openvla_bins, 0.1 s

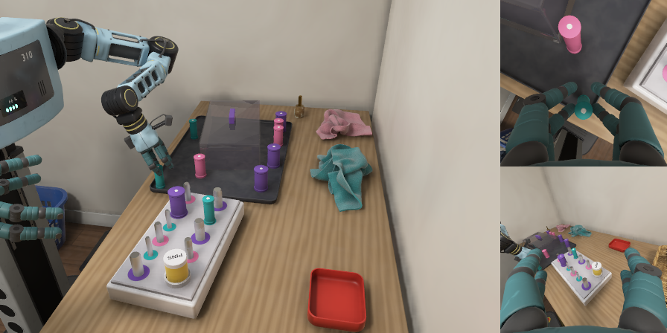R -314 43 612, 78 -9 61, 54 57 -61, 112, tips 19 -66 131, 19 66 131, -19 66 131, -19 -66 131. L -246 -6 1149, 37 72 58, 29 50 -81, 18, tips 19 18 131, 19 -17 131, -19 -20 132, -19 20 131. Base. Camera 682, -1 -85 -53

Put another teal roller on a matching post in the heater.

128 128 128 128 128 128 255 128 128 128 128 128 128 128 128 128 128 128 128 128 128 128 128 128 128 44 128 128 128 128 128 128 128 129 128 128 127 128 128 128 128
